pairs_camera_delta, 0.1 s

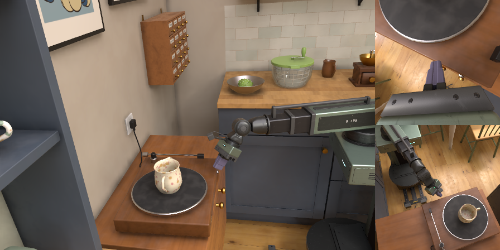R 126 167 1236, -49 86 11, -44 -35 83, 0. Camera 805, -7 -90 -43

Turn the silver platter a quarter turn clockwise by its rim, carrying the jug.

position x=+1 y=+9 z=+5 grip=+1
